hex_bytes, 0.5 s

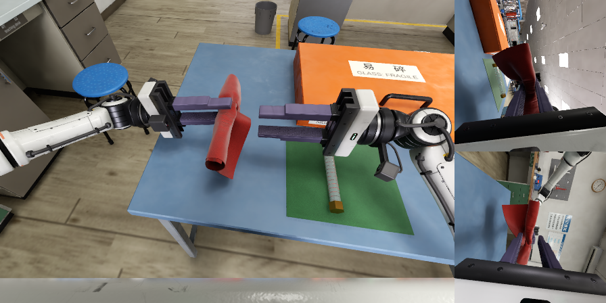R 72 297 276, -99 9 15, -9 -100 1, 42. L 0 307 318, 97 -18 -15, -18 -98 2, 26. Base. Head 0 55. Camera 457, 0 82 57, 100 0 0

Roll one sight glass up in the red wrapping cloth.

81083771F8E37F8807ABF7FF808802800800800DA4800800800800800
